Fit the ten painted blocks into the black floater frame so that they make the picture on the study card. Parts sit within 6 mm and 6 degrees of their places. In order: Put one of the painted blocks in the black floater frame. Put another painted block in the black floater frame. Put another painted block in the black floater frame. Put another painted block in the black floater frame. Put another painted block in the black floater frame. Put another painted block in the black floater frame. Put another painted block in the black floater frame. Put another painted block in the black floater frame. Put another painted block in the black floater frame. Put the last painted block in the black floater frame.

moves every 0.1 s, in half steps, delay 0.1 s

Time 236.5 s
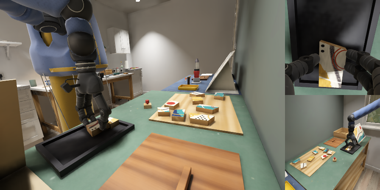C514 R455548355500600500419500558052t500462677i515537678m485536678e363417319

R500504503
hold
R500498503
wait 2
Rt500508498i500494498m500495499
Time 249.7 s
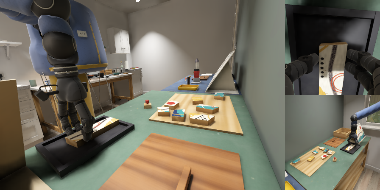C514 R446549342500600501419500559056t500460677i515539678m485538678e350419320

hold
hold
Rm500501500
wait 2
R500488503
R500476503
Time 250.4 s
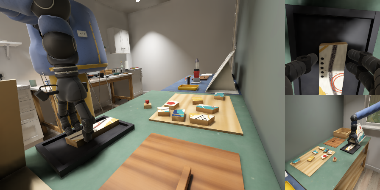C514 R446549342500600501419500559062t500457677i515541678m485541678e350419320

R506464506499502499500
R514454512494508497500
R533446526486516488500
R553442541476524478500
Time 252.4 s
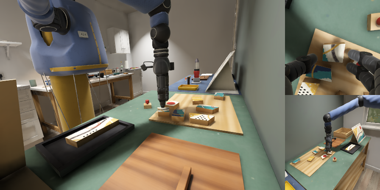C514 R519541386500600500517500598062t500457677i515541678m485541678e430415338

hold
hold
R500512503
R500526503
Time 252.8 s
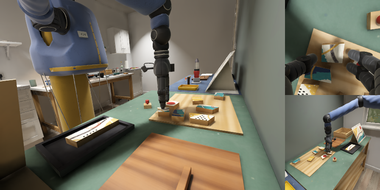C514 R519541386500600500518500598062t500457677i515541678m485541678e431416338

R499532501501500501500
R500526500
R499520501
R497512503
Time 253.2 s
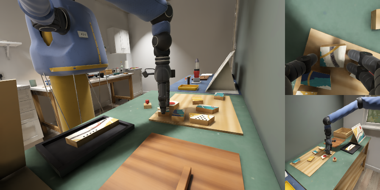C514 R520548386499600501518500598062t500457677i515541678m485541678e432420339

R497504503
hold
hold
Rt500505500i500495500m500495500
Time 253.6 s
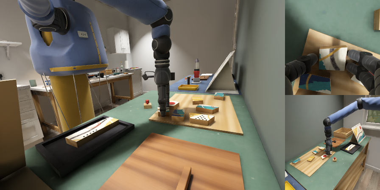C514 R519550386500600500518500598062t500457677i515541678m485542678e432421339

hold
Rt500505500i500495500m500495500
Rt500505500i500495500m500495500
Rt500502500i500499500m500499500
Rt500506499i500496499m500496499
Rt500509497i500493498m500493498
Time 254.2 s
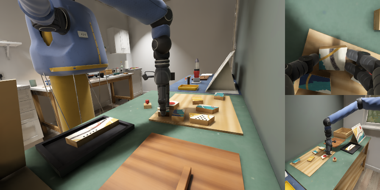C514 R519550386500600500518500598054t500461677i515537678m485537678e432421339

Rt500511497i500492498m500492498
R500494503i500492499m500492499
R500486503
R500476503
R499468501m500492498
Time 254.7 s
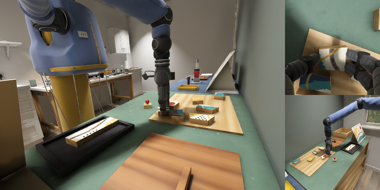C514 R519549386500600501518500598052t500462676i515537678m485537678e432420339

R499472501e503482503
R500484503e501490501
hold
R497500503499500501500
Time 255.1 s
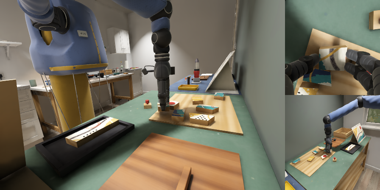C514 R519544386500600500518500598052t500462676i515537678m485536678e431417338

hold
hold
R490480498499504499500
R480462491497510494500
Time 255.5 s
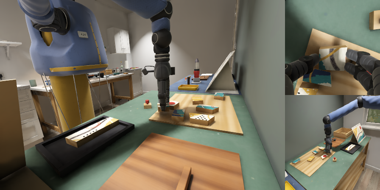C514 R519544386499600500518500598052t500462676i515537678m485536678e432417339

R462454478493522484500
R440456466489534471500e394486450
R424462459484542460500e370482445
R419470456484548454500e362502449
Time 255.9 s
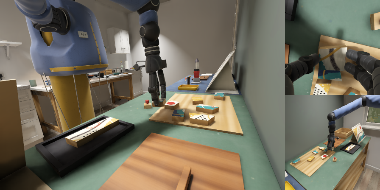C514 R512536381511599494534502594052t500462676i515537678m485536678e416413331

R413478450492554463500e368518458
R411480444502560473500e375514468
R409486443507564482500
R408490441513564488500
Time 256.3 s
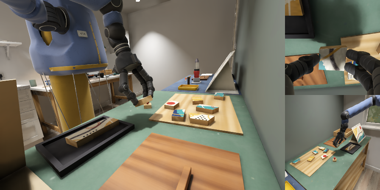C514 R494531369532592478568494573052t500462676i515537678m485536678e389414322

R409494443516564490500
R408498441516566490500e393512492
R409500440514568489500e394514496
R411502441514566489500e392518500
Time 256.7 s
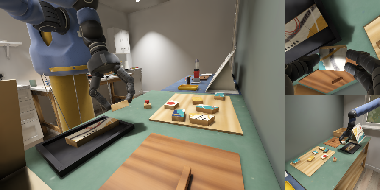C514 R474530355529592474593480531052t500462676i515537678m485536678e365417319

R411506441517564495500
R412512440524562502500
R418516440532558513500
R425522442539552521500
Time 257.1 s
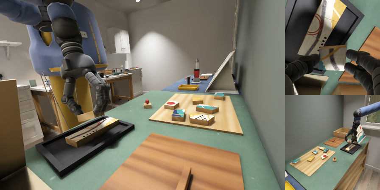C514 R454532342520595475595475481052t500462676i515537678m485536678e343421320

R437528452536542521500
R447532462528534518500e486504503
R468528478515522510500
R483522488504514504500
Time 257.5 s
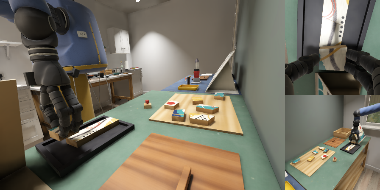C514 R438540330501600499583498444052t500462676i515537678m485536678e335423321

R492512497
R496500501500502500500
hold
R500496503
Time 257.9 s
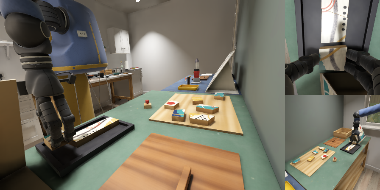C514 R437542329500600500580500441052t500462676i515537678m485536678e334423321

R503496506
R511496520
R521496533500498500500
R526496539
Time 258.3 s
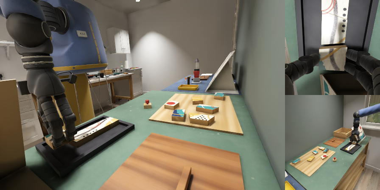C514 R438542331500600500580500441052t500462676i515537678m485536678e336423321

R525496537
R514496526
hold
hold
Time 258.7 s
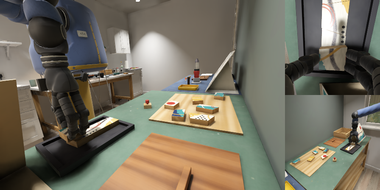C514 R443542338500600500581500441052t500462676i515537678m485536678e342423320

hold
R489496486
R478496471
R472498465
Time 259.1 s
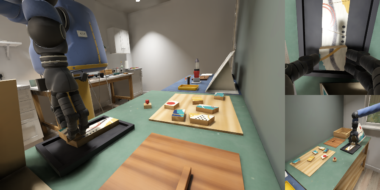C514 R442542336500600500581500441052t500462676i515537678m485536678e340423320

R474498467
R483496480
hold
hold
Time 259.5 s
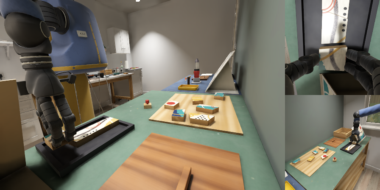C514 R437542330500600500581500441052t500462676i515537678m485536678e334424322

hold
R498504504499500501500
R497512506e508498500
R498514504t500510498i500491498e504498499
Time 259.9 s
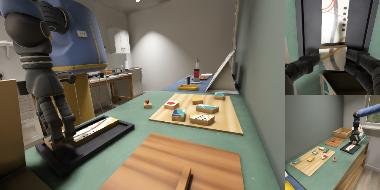C514 R437543330500600500581500441052t500462676i515537678m485536678e335424321

R500508503e501502499
R500506506e503502500
R503502509
R501500507
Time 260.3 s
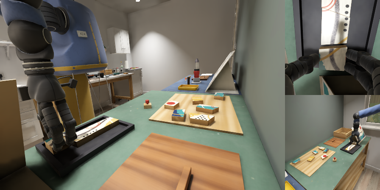C514 R437546330499600500581500441052t500462676i515536678m485536678e336424321

R500502506
R500506503
R499510501
R499512501
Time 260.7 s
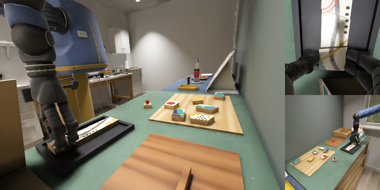C514 R437547331499600500581500441052t500462676i515536678m485536678e337424321

R499510501
R499504501
hold
hold
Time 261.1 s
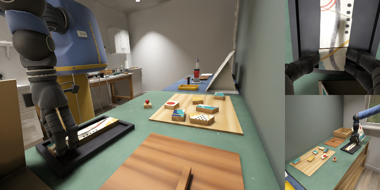C514 R437550330499600500581500441052t500462676i515536678m485536678e337424321

Rt500505499i500496499m500496499
Rt500499500i500499500m500499500
Rt500499500i500501500m500502500
Rt500498500i500503500m500503500
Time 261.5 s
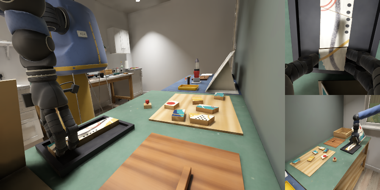C514 R437550330500600500581500441054t500460676i515537678m485537678e337424321

Rt500497500i500504500m500504500
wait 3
Ri500501500m500501500
hold
hold
R500488503
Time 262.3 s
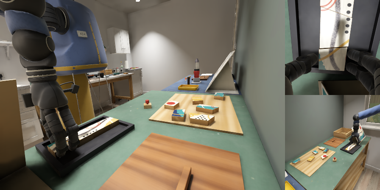C514 R437550330499600500581500441061t500457676i515541678m485541678e337424321

R500480503
R498470504
R498464504
R500472503
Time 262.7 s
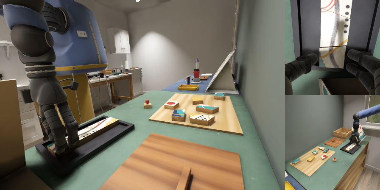C514 R437546330500600500581500441061t500457676i515541678m485541678e336424321

R500488503
hold
hold
Ri500501500m500501500
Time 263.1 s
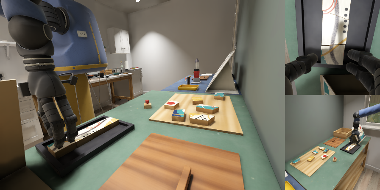C514 R437543331500600500581500441061t500457676i515541678m485541678e336424321

Rt500493502i500508502m500508502
Rt500480505i500522504m500522504
Rt500461502i500538502m500539502
Rt500462499i500539498m500539498
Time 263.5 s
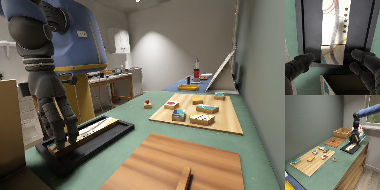C514 R437543331500600500581500441088t500444680i515555681m485555681e336424321

Rt500472496i500524497m500524497
Ri500514497m500514497
Rt500493498
Ri500504499
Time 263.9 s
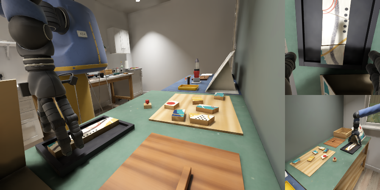C514 R437543331500600500581500441152t500410677i515588679m485589679e336424321

R500494503t500503500i500496500m500496500
R508482509t500512500i500488500m500488500
R521466519497500497500
R543458539490500493500t500510499i500490499m500490499
